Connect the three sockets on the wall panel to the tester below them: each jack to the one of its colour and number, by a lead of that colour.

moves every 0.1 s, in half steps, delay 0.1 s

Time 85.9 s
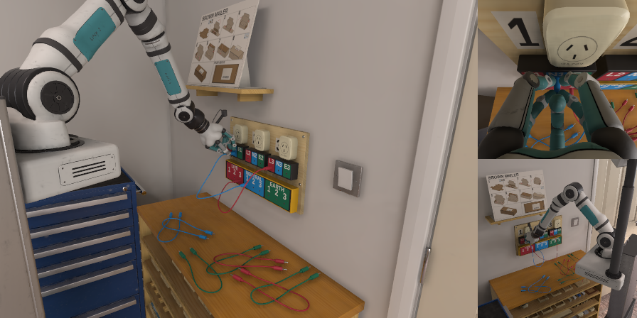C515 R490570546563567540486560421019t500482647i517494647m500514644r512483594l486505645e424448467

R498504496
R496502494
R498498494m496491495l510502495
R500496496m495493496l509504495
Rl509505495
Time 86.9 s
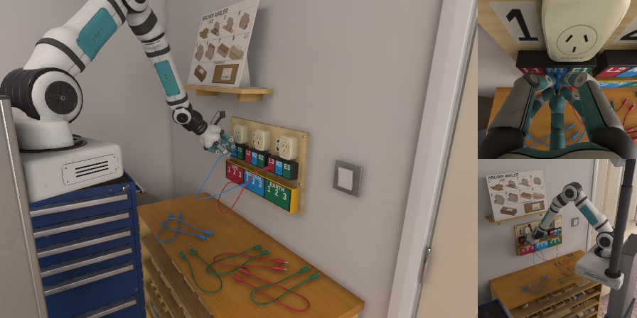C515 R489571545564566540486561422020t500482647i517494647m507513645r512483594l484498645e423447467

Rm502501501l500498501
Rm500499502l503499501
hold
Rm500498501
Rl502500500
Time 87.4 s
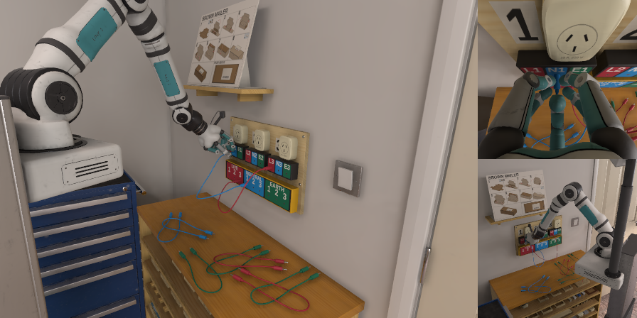C515 R489571545564566540486561422022t500482647i517494647m510514647r512483594l484495646e423447467

Rm500499500
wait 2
R496494494
R491488491
R483482487
R477478481498500500500
R471468478496500502500
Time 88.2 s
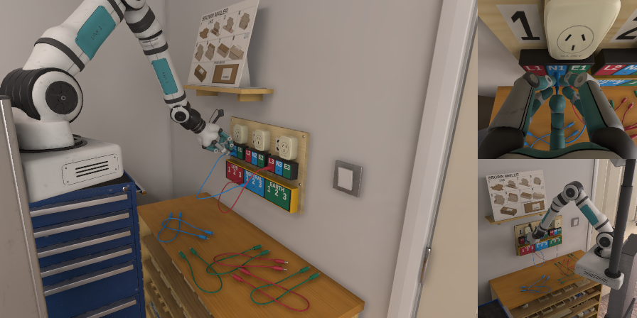C515 R487569544564566540486561422021t500482647i517494647m510514647r512483594l485495646e421445465

R468464476494500506500
R471466480494500506500
R477472481494502506500
R481478483495502508500
R483482479495500510500
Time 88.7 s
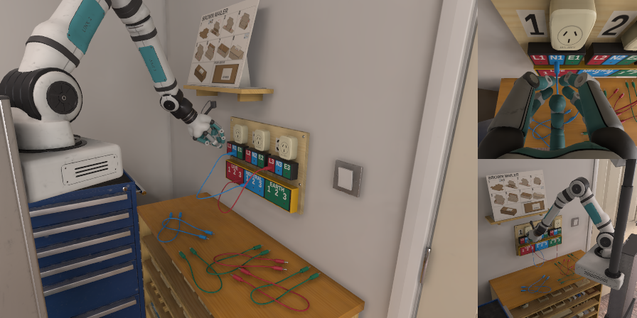C515 R479561539561570537483557419021t500482647i517494647m510514647r512483594l485495646e415438457

R479486459495502510500
R474494438493506508500
R471510414492510504500
R471524396490514503500
R473532387490514501500
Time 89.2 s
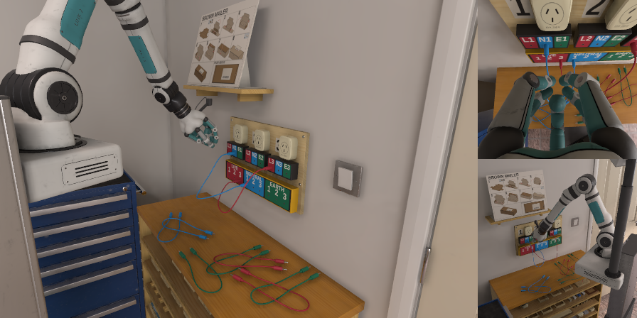C515 R472560525557577530476550417021t500482647i517494647m510514647r512483594l485495646e411432449

R477536385490514499500
R481540385490516497500
R491542386490518497500
R505550393492522497500
R522558400492524497500
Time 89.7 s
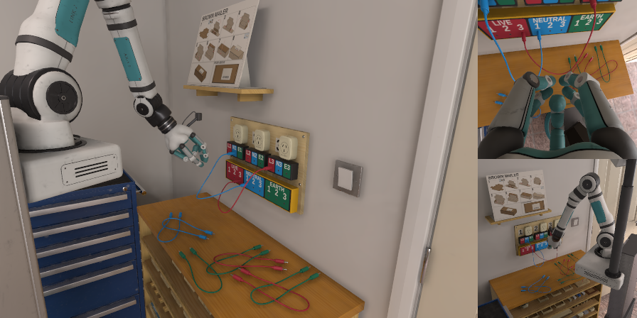C515 R467570494561578514465543417021t500482647i517494647m510514647r512483594l485495646e410430445

R539562413494528496500
R553566425496530496500
R568568436500530494500
R579570445503532492500
R585570453507532490500
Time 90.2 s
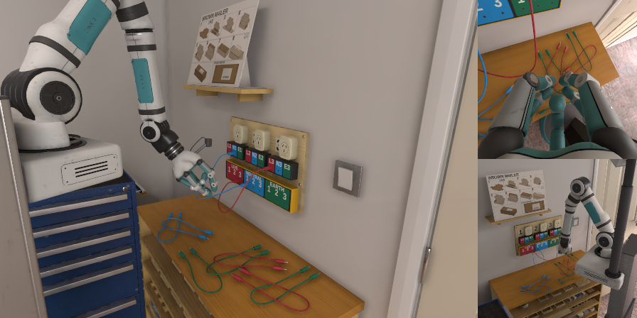C515 R479588472565575494446542427021t500482647i517494647m510514647r512483594l485495646e426441457

R588570460511530489500
R588568464513526487500
R582566467513524487500
R568564472511520489500
R553560481509514489500
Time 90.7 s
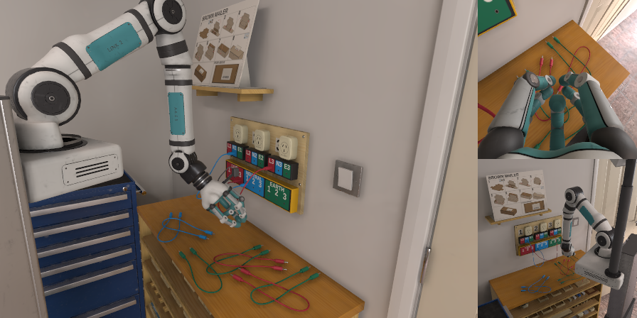C515 R503608461569570483433554449021t500482647i517494647m510514647r512483594l485495646e450463462

R535554490506508494500
R520548495504504496500
R510540499
R506534500
R508538503
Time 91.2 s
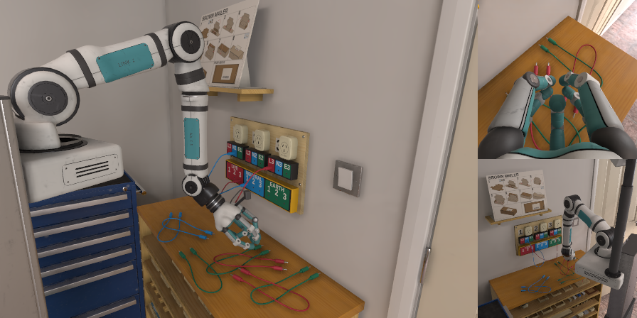C515 R512622458571567481432560457021t500482647i517494647m510514647r512483594l485495646e460479464

R512544505
R519542511
R523536515
R521524513
R517512509
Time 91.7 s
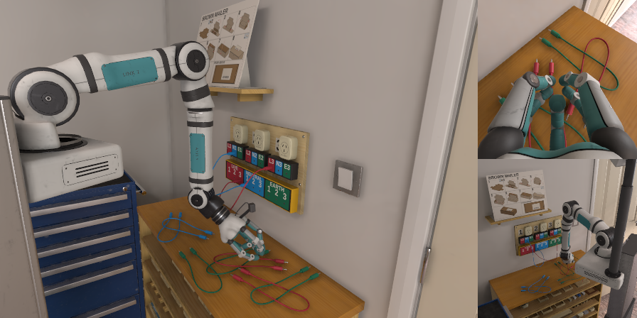C515 R516634461572567481432560457021t500482647i517494647m510514647r512483594l485495646e463490466

R512506507
R508504505
hold
hold
hold
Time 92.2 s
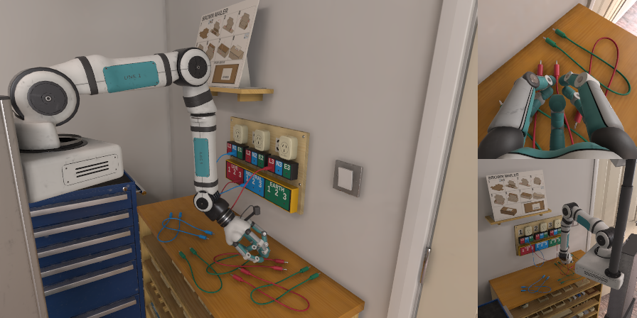C515 R520636463571567481432560457021t500482647i517494647m510514647r512483594l485495646e464493466

hold
hold
R498498500
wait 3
R510504495500502498500
R522508493
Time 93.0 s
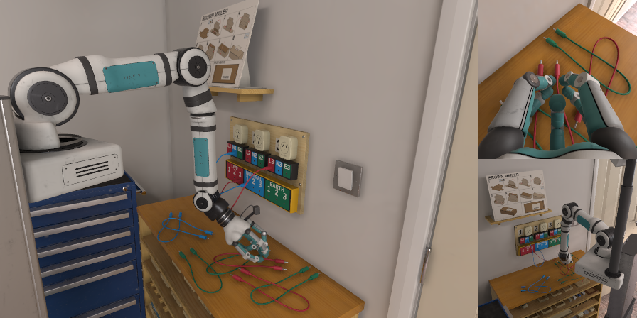C515 R520636463572567481432560457021t500482647i517494647m510514647r512483594l485495646e463493466

R532514492500500496500
R535520490
R525526490500500496500
R512528495
R502524498
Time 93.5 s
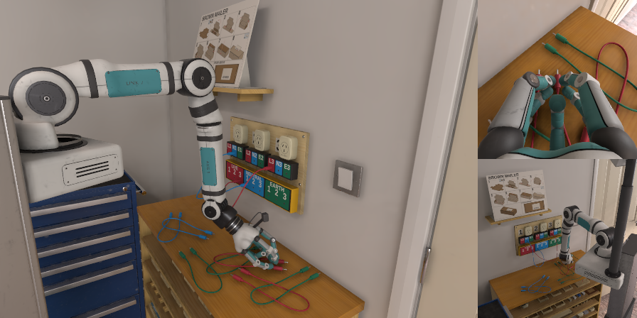C515 R528642461574565480434562457021t500482647i517494647m510514647r512483594l485495646e467500463

R500516498
R498508498
Rl498501501
R500502498m498504502l497502502
Rm497506502l495504502
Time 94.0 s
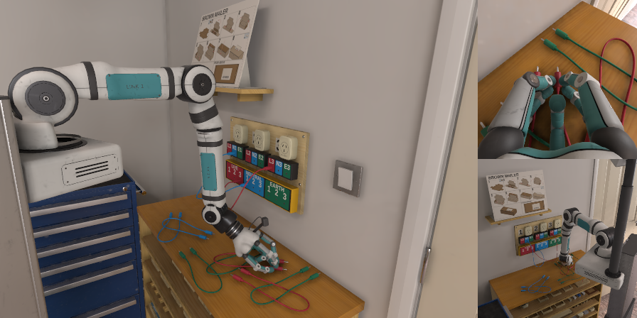C515 R528645461574564480434562457020t500482647i517494647m511511646r512483594l486494646e467504463

Rm496507502l493505503
Rm495509502l492505503
Rm490496499l506507500
Rm486487489l517508489
hold
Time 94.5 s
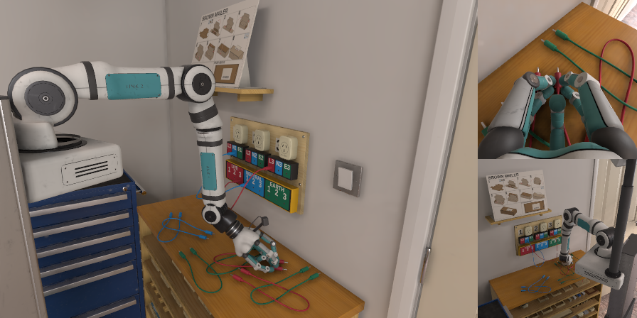C515 R528644461574564480434562457018t500482647i517494647m507509646r512483594l489496647e467504463

R500502498m492495493l508507492
Rm492497495
Rl506508495
Rm493496496l506507495
hold
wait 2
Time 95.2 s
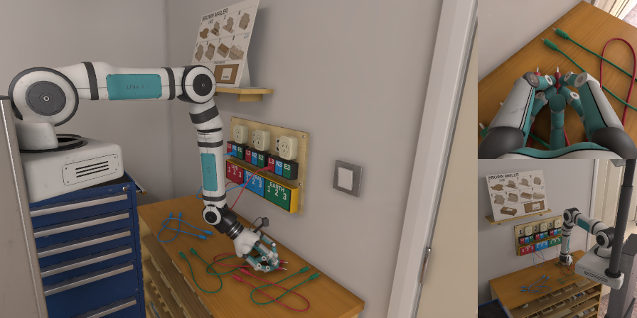C515 R528645461574564480434562457016t500482647i517494647m505507644r512483594l491497644e467504463

R498498498
R498494498
R500490498
R500488500
R498482498
R498476498
